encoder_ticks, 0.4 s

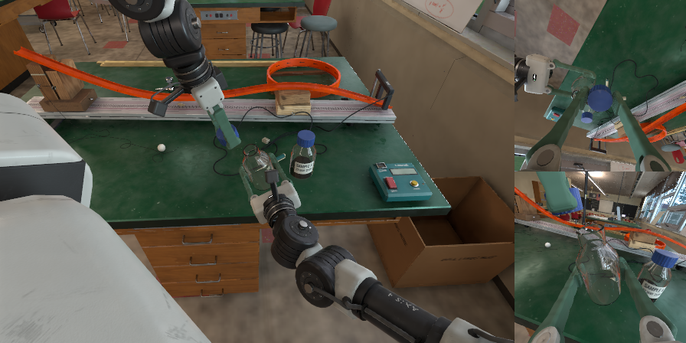R joints 84 -18 -110 62 23 -25 -127, 547 399 104, 53 84 -13, 82 -48 31, 66. L joints -5 113 32 124 -64 5 122, 496 452 211, 32 -6 -95, 31 95 4, 45. Torso joints 495. Camera 161 55 586, 54 48 -69, 67 -74 0
3005,1841,797,2756,2315,1764,598,66,1988,3339,2414,3463,1322,2109,3442,45,495

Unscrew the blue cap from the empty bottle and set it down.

2990,1852,878,2732,2197,1814,715,57,2040,3417,2192,3278,1415,2235,2981,36,495
